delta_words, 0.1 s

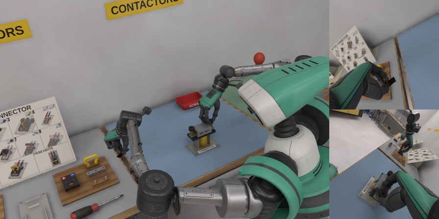R 132 778 1185, 0 100 0, -85 0 -52, 17, tips 12 30 124, 23 61 125, 6 64 125, -10 43 55, -22 42 50. L -240 773 1008, 0 100 0, 77 0 -64, 6, tips 15 -36 124, 24 -59 125, 6 -55 124, -10 -43 56, -22 -42 51. Base. Camera 896, -5 51 86, 100 9 0

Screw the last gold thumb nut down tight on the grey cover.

R away 1 cw 6 close 16t511523492i498491497m499490496r500499500l500500500 L right 0 close 6t502489496i498508497m500503499r500500500l500500500 B500500500
